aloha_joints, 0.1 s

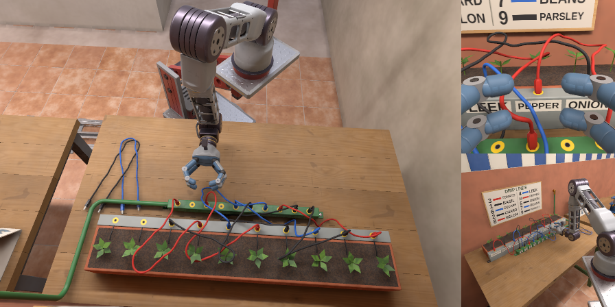R joints 73 56 133 -23 -98 86, 526 -533 132, 64 -77 -1, -77 -64 0, 39, tips 19 -28 131, 18 28 131, -18 28 131, -18 -33 130. Torso joints 450. Base. Camera 810 -716 939, -33 36 -87, 72 69 1
[1.279, 0.978, 2.319, -0.405, -1.703, 1.505, 0.31, 0.019, -0.028, 0.131, 0.018, 0.028, 0.131, -0.018, 0.028, 0.131, -0.018, -0.033, 0.130, 0.450, 0.000, 0.000, 0.000]

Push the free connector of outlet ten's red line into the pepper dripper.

[1.337, 0.884, 2.441, -0.448, -1.628, 1.327, 0.32, 0.019, -0.028, 0.132, 0.018, 0.028, 0.131, -0.018, 0.028, 0.131, -0.018, -0.032, 0.130, 0.450, 0.000, 0.000, 0.000]
